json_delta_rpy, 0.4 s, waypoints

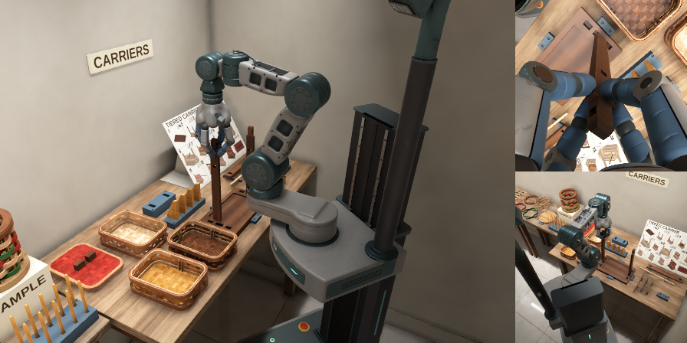R 258 -276 1107, 0 0 -100, 60 -80 0, 21, tips 0 -20 156, 11 0 157, 0 19 157, -12 0 157. Base. Camera 631 763 1646, -39 -78 -49, -90 44 2

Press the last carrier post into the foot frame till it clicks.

{"arm": {"position": {"x": -6.3, "y": 4.3, "z": -4.7}, "rotation": {"roll": 0.1, "pitch": 0.2, "yaw": -0.1}, "grip": 0.04, "thumb": {"thumb_x": 0.0, "thumb_y": 28.8, "thumb_z": -18.0}, "index": {"index_x": -41.0, "index_y": 0.0, "index_z": -37.2}, "middle": {"middle_x": 0.0, "middle_y": -43.0, "middle_z": -34.2}, "ring": {"ring_x": 41.9, "ring_y": 0.0, "ring_z": -37.1}}, "base": {"forward": 0.1, "left": 0.0, "turn_left": 0.0}}
